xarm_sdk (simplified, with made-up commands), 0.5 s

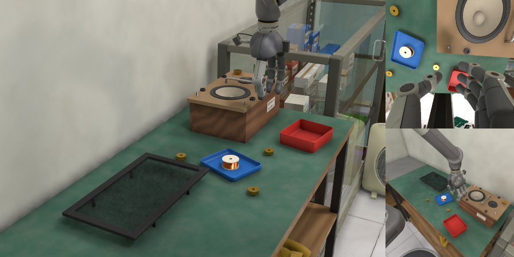R 509 -184 184, -1 -4 -100, -24 -97 4, 34, tips 0 -30 176, 30 27 178, 0 28 178, -30 27 178. Base. Camera 378 1218 683, 22 -88 -41, -97 -24 -1
arm.set_servo_cartesian([509.4, -184.2, 184.1, 177.7, -0.1, -14.0])
arm.set_gripper_position(192)
arm.move_thumb(0.0, -29.8, 176.0)
arm.move_index(30.3, 27.3, 178.1)
arm.move_middle(0.0, 27.9, 178.4)
arm.move_ring(-30.3, 27.4, 178.0)
base.move(0.0, 0.0, 0.0)

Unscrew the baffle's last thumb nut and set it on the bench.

arm.set_servo_cartesian([556.0, -293.1, 203.7, 177.6, 0.2, -54.6])
arm.set_gripper_position(189)
arm.move_thumb(0.0, -30.5, 176.0)
arm.move_index(30.3, 26.9, 178.2)
arm.move_middle(0.0, 28.2, 178.0)
arm.move_ring(-30.3, 27.1, 177.9)
